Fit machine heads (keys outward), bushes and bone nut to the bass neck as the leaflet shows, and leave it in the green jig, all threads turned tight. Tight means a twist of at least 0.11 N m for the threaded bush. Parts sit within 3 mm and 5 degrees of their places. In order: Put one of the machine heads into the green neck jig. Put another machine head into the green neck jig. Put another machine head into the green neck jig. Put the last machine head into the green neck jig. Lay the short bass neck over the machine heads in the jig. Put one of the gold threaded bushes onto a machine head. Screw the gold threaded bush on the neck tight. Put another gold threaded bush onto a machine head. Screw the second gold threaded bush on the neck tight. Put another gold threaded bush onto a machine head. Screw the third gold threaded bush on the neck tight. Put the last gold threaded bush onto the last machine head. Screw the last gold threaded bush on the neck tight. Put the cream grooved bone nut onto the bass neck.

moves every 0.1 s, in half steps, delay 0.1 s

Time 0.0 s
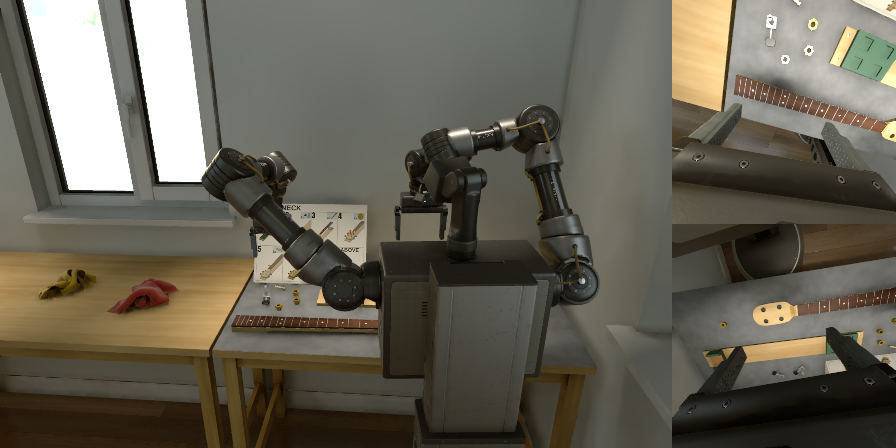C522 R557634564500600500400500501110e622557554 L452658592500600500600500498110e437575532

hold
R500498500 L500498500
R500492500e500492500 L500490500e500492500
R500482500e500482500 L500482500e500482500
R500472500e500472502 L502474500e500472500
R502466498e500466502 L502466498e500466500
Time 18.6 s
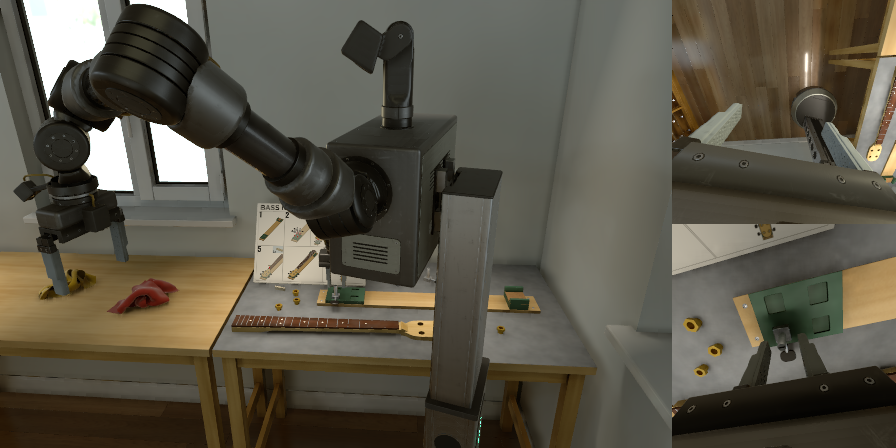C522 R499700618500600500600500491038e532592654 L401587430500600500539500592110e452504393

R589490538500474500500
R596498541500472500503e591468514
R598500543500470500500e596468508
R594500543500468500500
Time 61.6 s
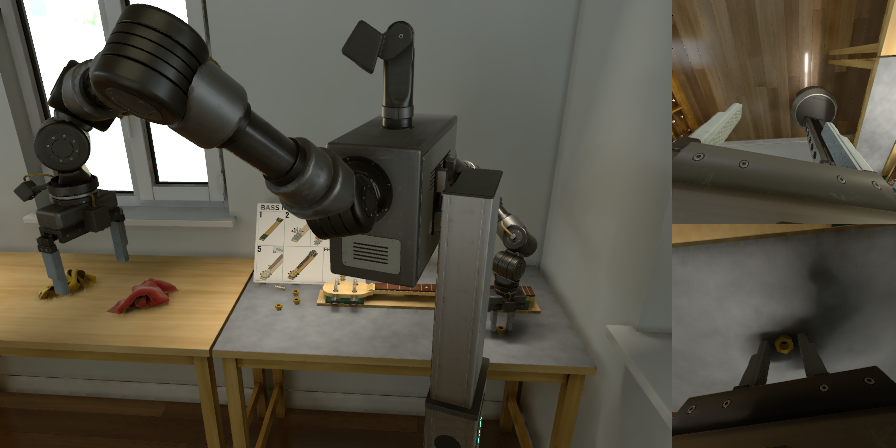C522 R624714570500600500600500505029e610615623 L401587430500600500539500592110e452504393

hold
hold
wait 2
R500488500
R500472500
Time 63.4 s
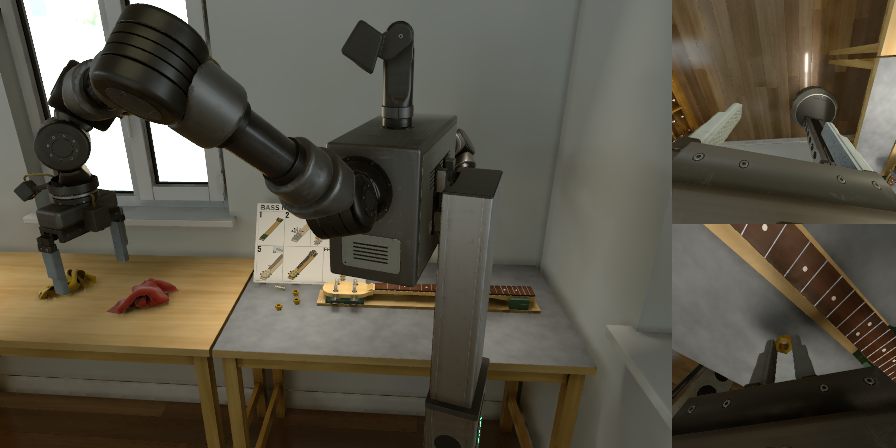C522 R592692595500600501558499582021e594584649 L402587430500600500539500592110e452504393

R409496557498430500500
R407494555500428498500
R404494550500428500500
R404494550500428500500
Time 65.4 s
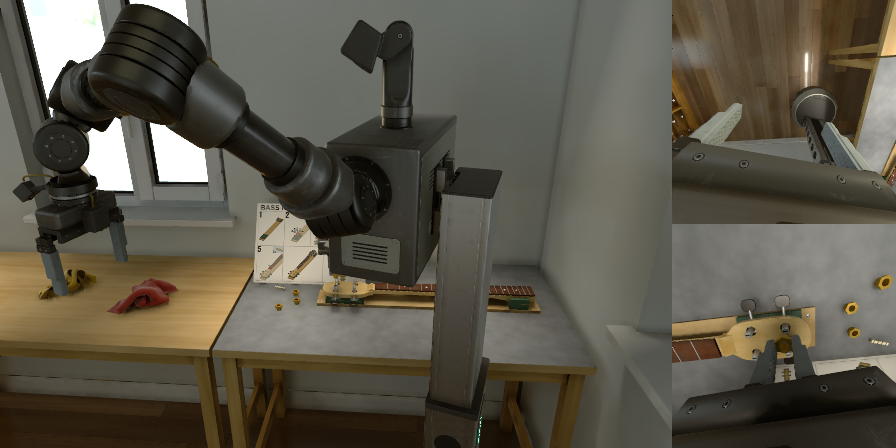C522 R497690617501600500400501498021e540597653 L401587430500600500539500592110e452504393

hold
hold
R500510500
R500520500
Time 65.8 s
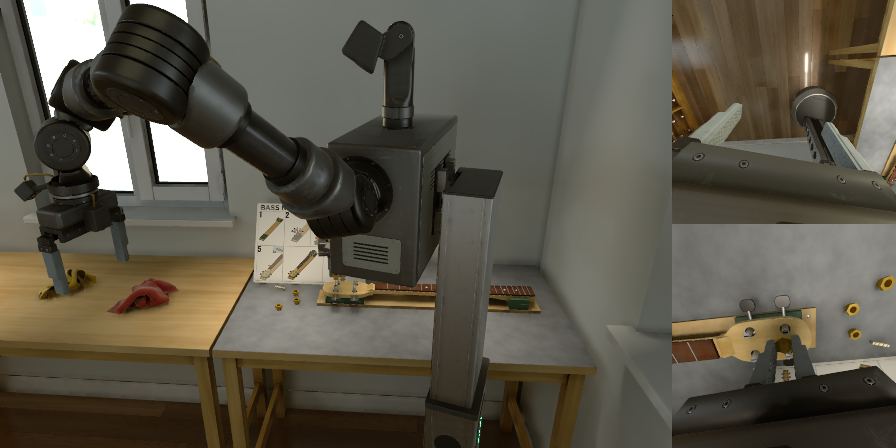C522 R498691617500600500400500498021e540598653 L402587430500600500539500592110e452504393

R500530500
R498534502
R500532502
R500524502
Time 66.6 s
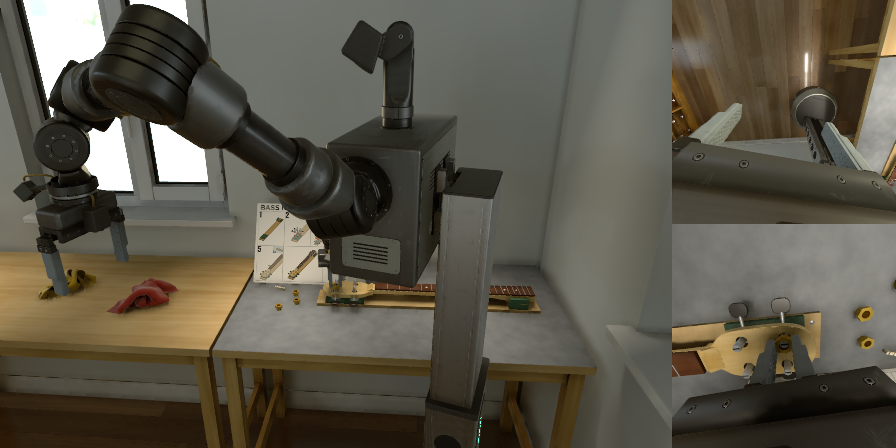C522 R497701618500600500400500498021e540603651 L401587430500600500539500592110e452504393

hold
R500502500
hold
hold
R500502500
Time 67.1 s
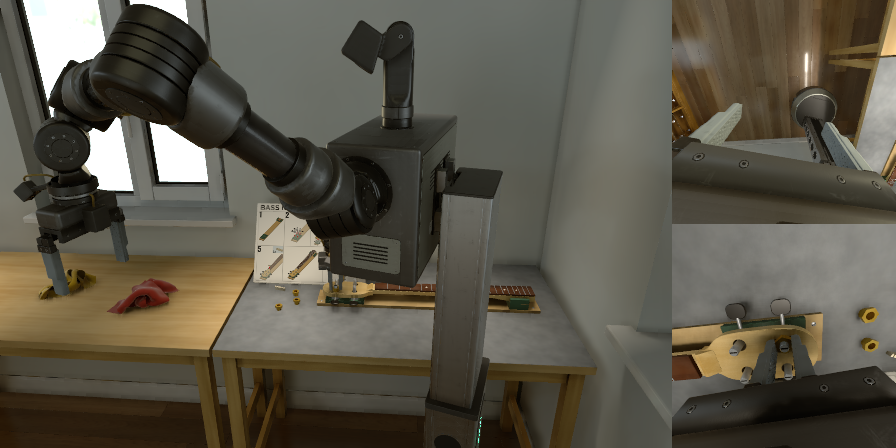C522 R497703618500600500400500498021e540604651 L401587430500600500539500592110e452504393

R500506500500506500500
R500506500500542500500
R500502502502582500500
R500502502502604500500
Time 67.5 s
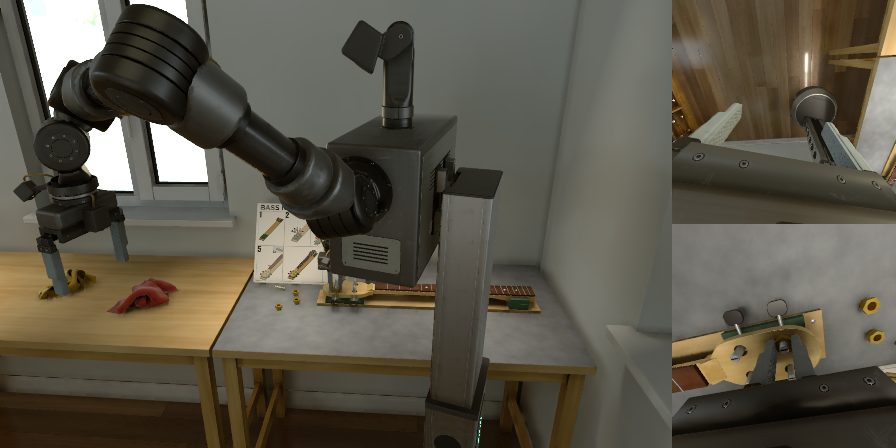C522 R497704617500600500402501518021e540605650 L401587430500600500539500592110e452504393

R500502502500608502500
R502502502500608502500
R502502500500606500500
R500502500500608500500
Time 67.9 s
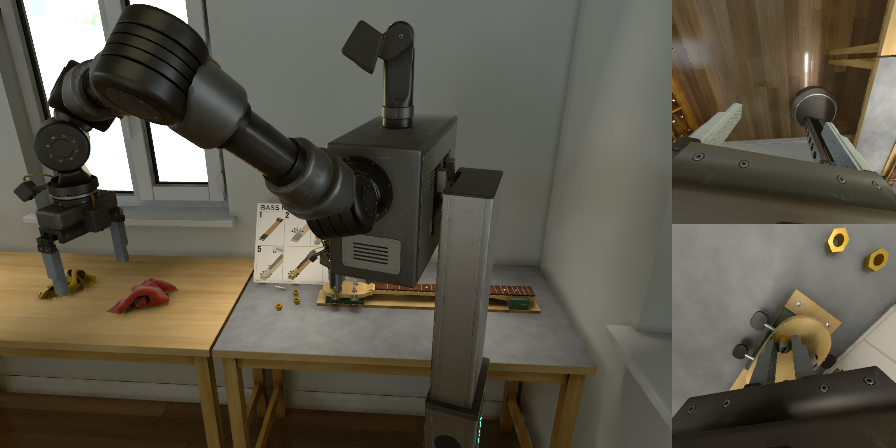C522 R497704618500600499442500582021e542607650 L401587430500600500539500592110e452504393

R500502500500608500500
R500502500500608500500
R502502500500608500500
R502502500500606500500e503506496
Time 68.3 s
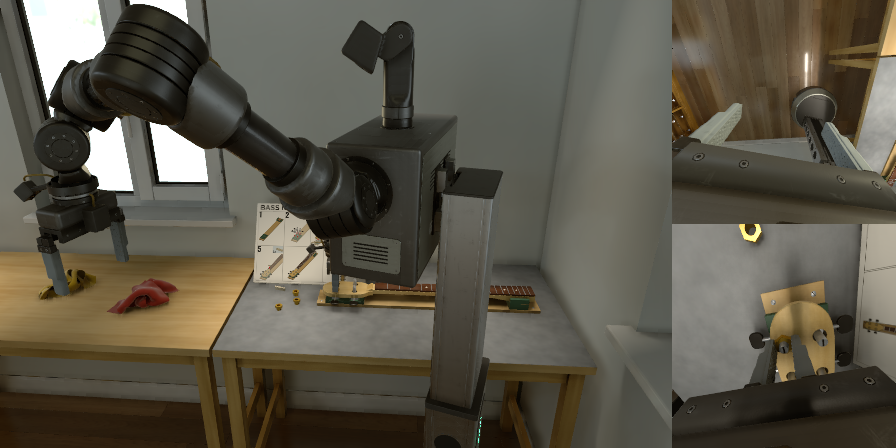C522 R497704618500600500516500599021e544609649 L402587430500600500539500592110e452504393

R502502500500608500500
R500502500500606500500
R500502500500606500500
R500502500500608500500
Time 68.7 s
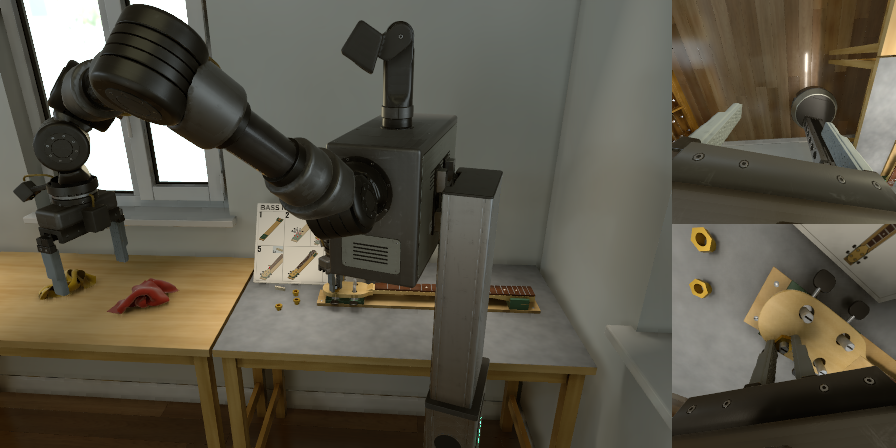C522 R497704618500600500581500559021e545611648 L401587430500600500539500592110e452504393

R500502500500606500500
R500502500500606500500
R500502500500608500500
R500502500498608500500
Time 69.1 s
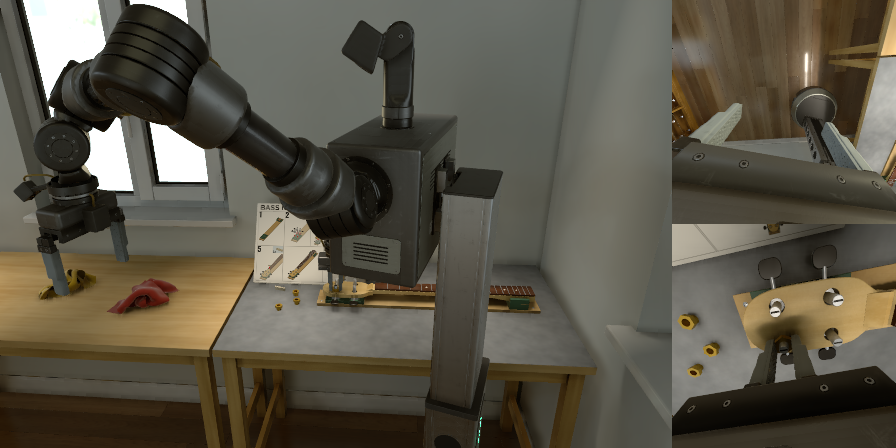C522 R497704618500600500599500485021e546613647 L401587430500600500539500592110e452504393

R500502500498606500500
R500502500500606500500e502504498
R500502500500608500500e495494503
R500502500500608500500
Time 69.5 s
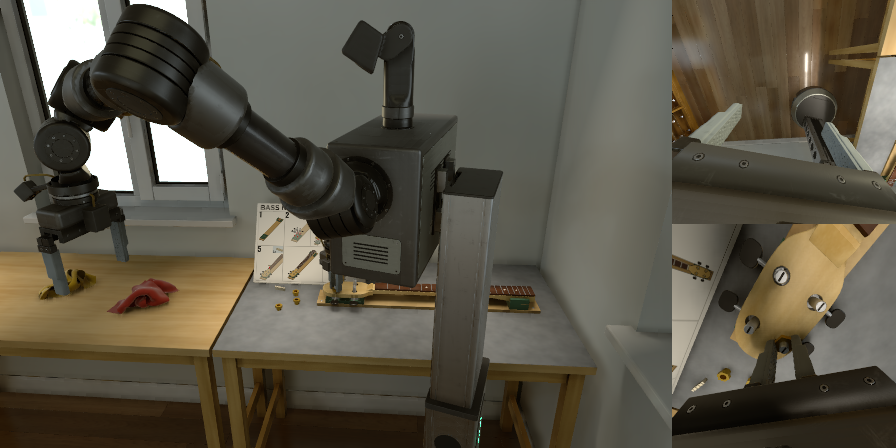C522 R497704618500600500560500420021e547615646 L402587430500600500539500592110e452504393

R500502500500606500500
R500502500500606500500e502498502
R500502500500608502500
R500502500500606502500e502498500
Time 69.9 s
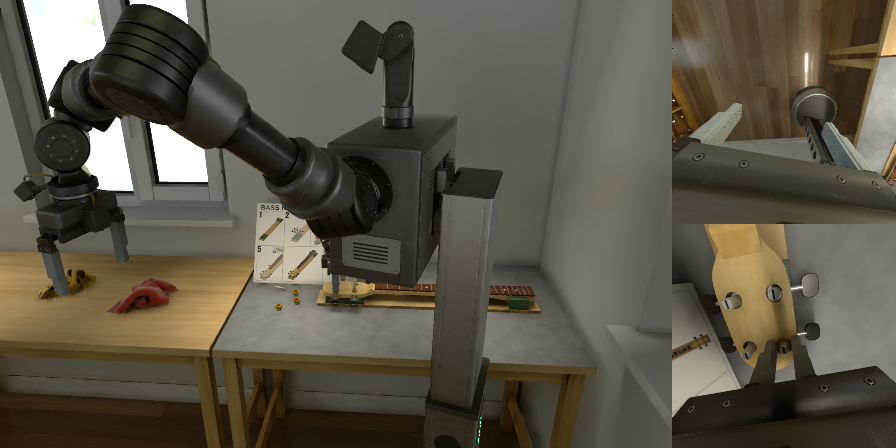C522 R497704618500600500486500401021e547615646 L402587430500600500539500592110e452504393

R500502500500598500511
R500502502498564500500
hold
hold
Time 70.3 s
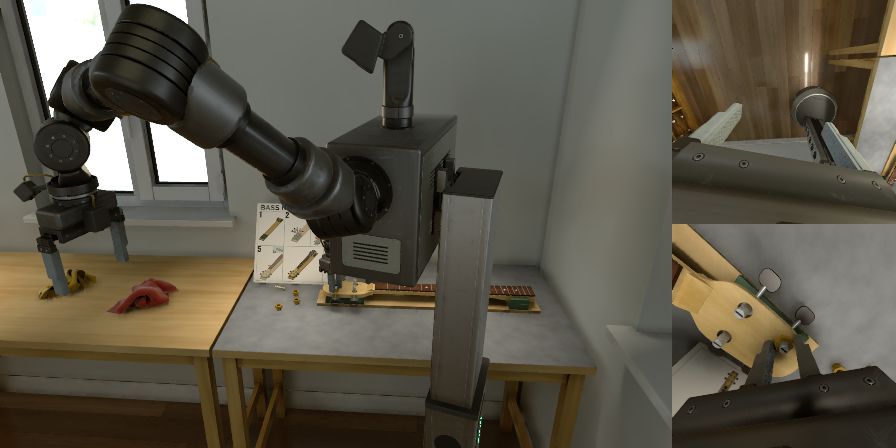C522 R497704618500600500435500424032e547615645 L401587430500600500539500592110e452504393

R500500498500492500500
R500500498502456500500
R500498500502414500500
R500498500500392500500
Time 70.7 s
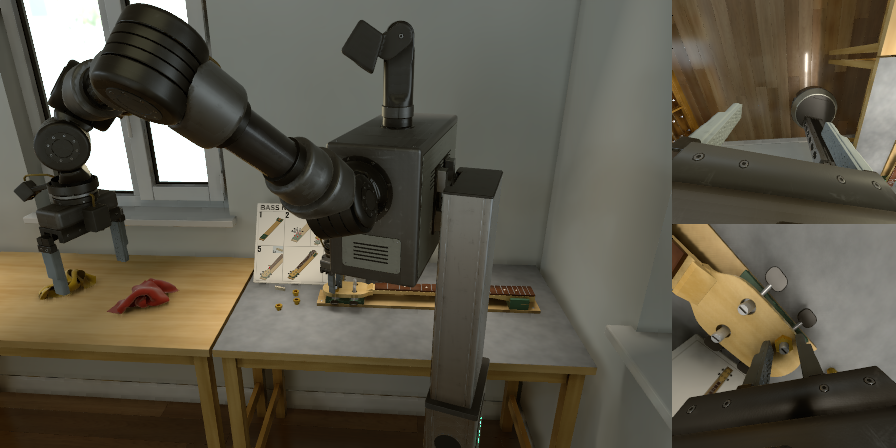C522 R497704617500600500452500412032e547615645 L402587430500600500539500592110e452504393

R500500500500390500500
R500500500500390500500
R500500500500390500500
R500498500500390500500
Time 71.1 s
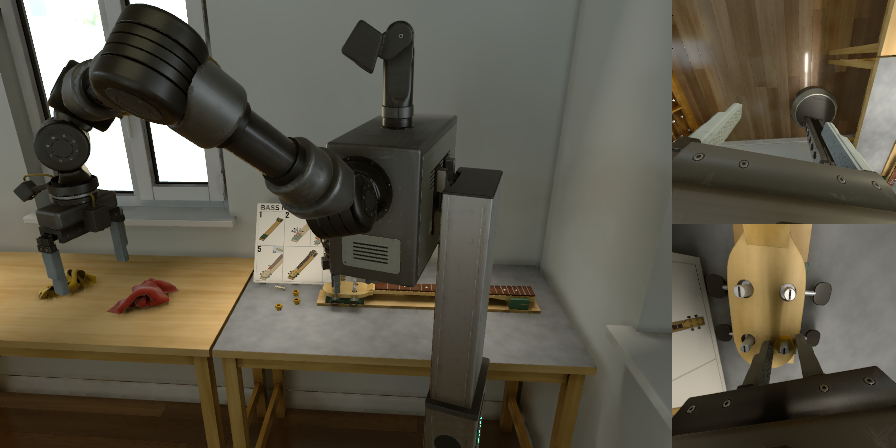C522 R497704618500600500530500405032e546613647 L401587430500600500539500592110e452504393

R500500500500390500500
R500500500500390500500e490484508
R500500500500390500500
R500498500500390500500
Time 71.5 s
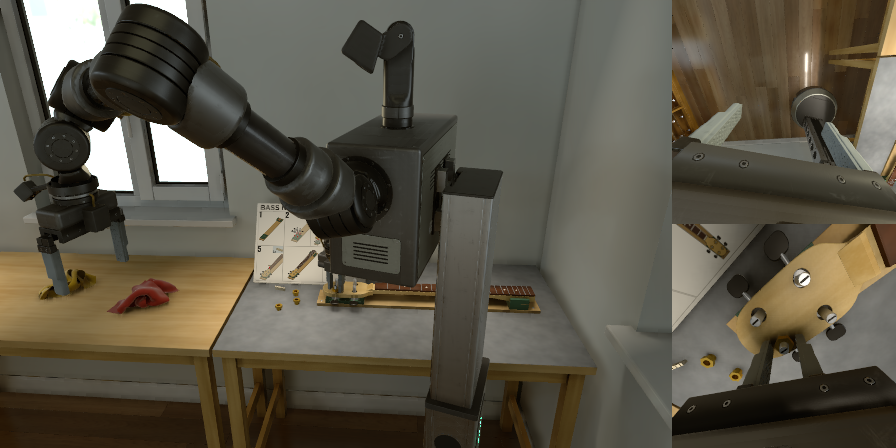C522 R497704618500600500590500456032e545611648 L401587430500600500539500592110e452504393

R502500500500390500500
R502500500500390500500
R500500500500390500500
R500498500500390500500
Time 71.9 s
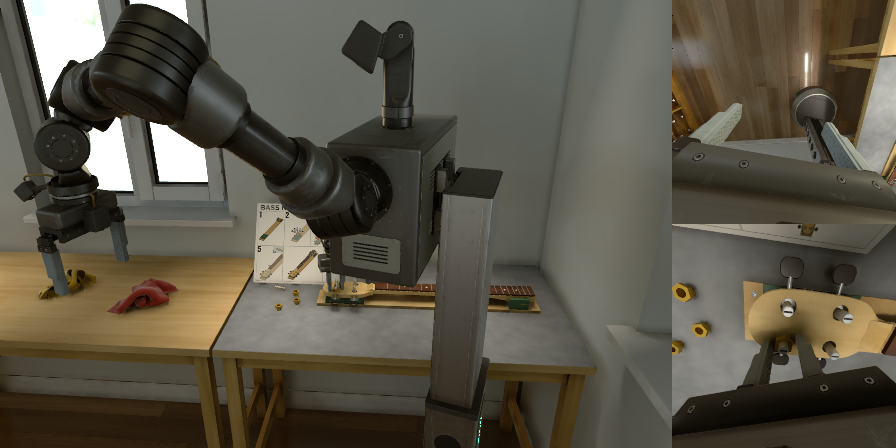C522 R497704618500600500594500534032e543609649 L401587430500600500539500592110e452504393

R500498500500390500500
R500500500500390500500
R500500500500390500500
R498500500500388502500e491486507
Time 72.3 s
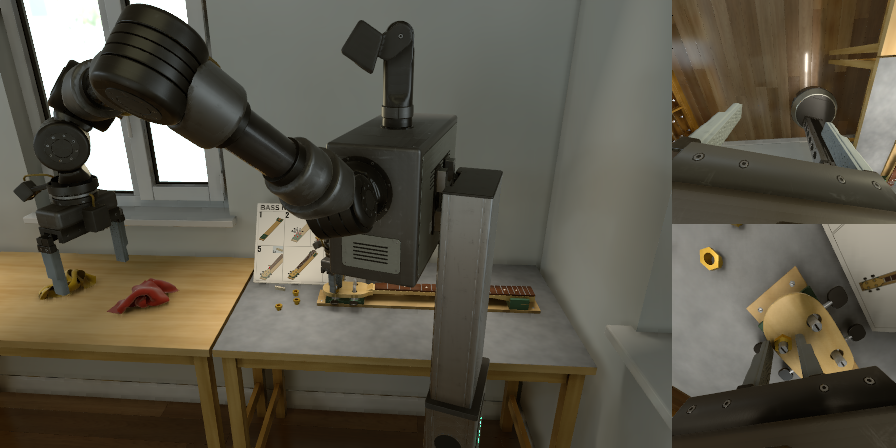C522 R497704618500600500541500591032e542607650 L401587430500600500539500592110e452504393

R500500500500390500500
R500500500500390500500
R500498500500390500500
R502500500500390500500
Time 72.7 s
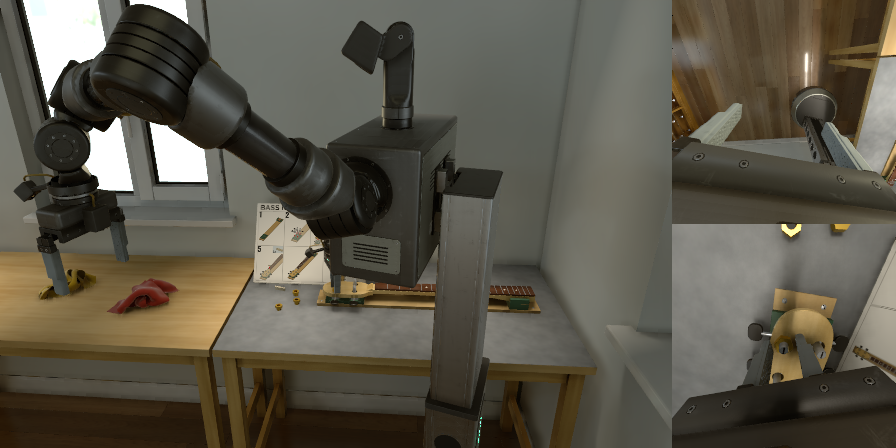C522 R497704618500600500462500593032e540604651 L401587430500600500539500592110e452504393

R500500500500390500500
R500500500500390500500
R500500500500398500500
R500498500500436500500
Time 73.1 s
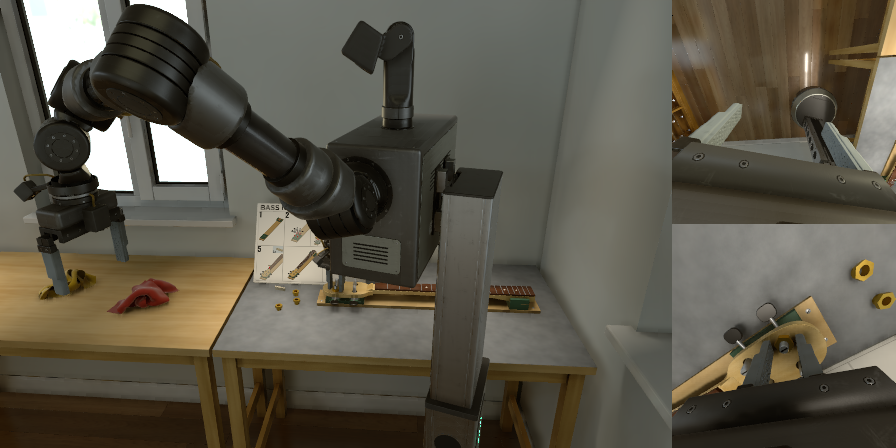C522 R497704618500600500407500537032e538603651 L401587430500600500539500592110e452504393

R500500500500474500500
hold
R500500500500500500468
hold
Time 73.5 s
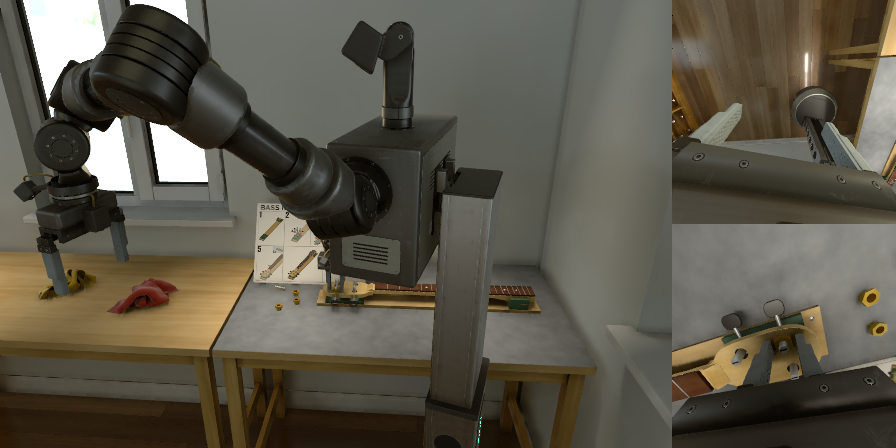C522 R497704618500600500402500518032e538602651 L401587430500600500539500592110e452504393

hold
hold
hold
hold
R500500500500546500500
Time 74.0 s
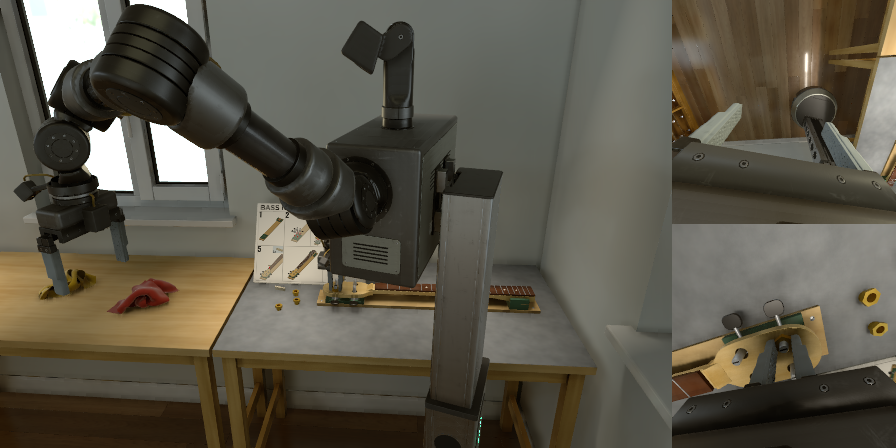C522 R497704618500600500402500518021e538602651 L401587430500600500539500592110e452504393

R500500500500590500500e504502499
R502500500500608500500
R500500500500610500500
R500500500500612500500
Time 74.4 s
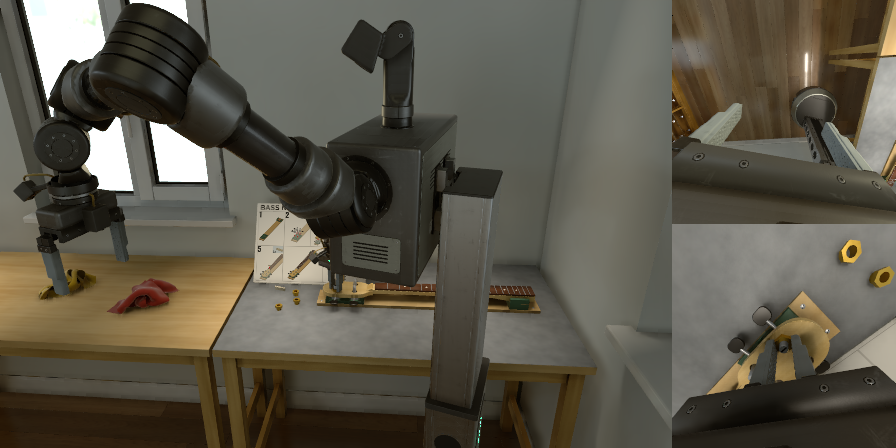C522 R497704618500600500430500571021e538603651 L401587430500600500539500592110e451504393

R500500500500612500500
R500500500500610500500
R500500500500610500500
R500500500500610500500
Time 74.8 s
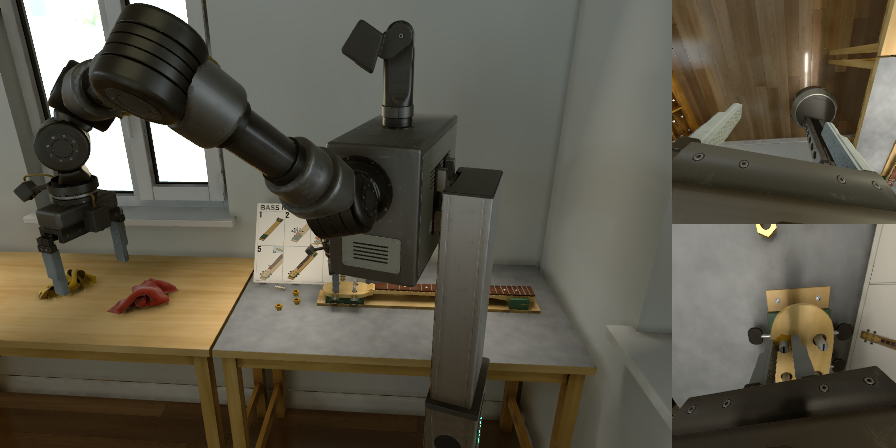C522 R497704617500600500504500600021e540605650 L402587430500600500539500592110e451504393

R500500502500610500500
R500500502502610500500e504506499
R500500502502610500500
R500500502502610500500
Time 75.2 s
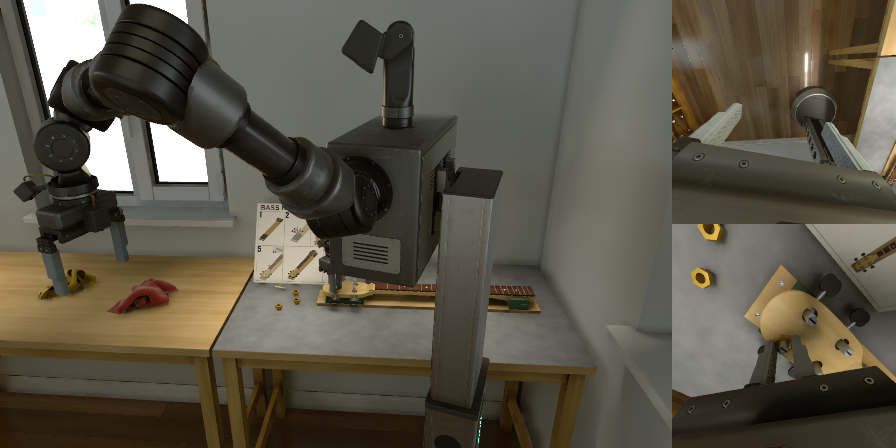C522 R497704617500600500580500559021e542608649 L401587430500600500539500592110e452504393

R502500502500612500500
R502500502500610500500
R502500502500612500500
R502500502502610500500
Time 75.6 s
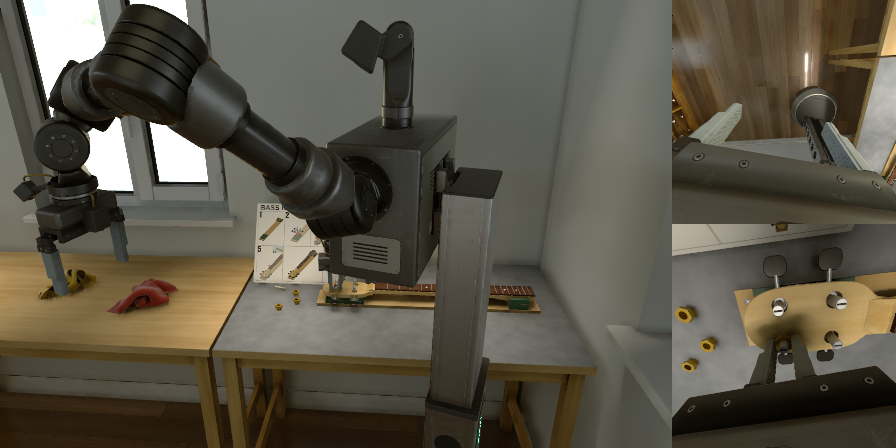C522 R497704617500600499600500492021e544609649 L401587430500600500539500592110e452504393

R502500502502610498500
R502500502500608498500e501506496
R502500502500608500500
R502500502500610500500
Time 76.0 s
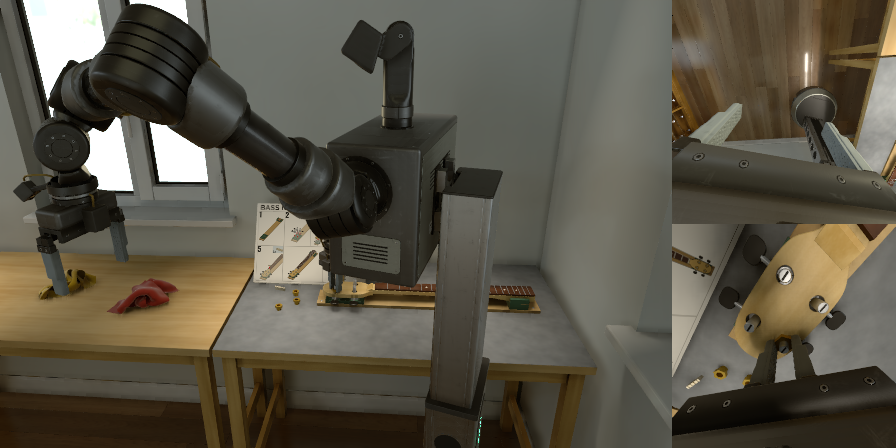C522 R497704617500600500564500423021e545611647 L401587430500600500539500592110e452504393

R502500502500610500500
R502500500500610500500
R502500500500610498500
R502500500500610498500
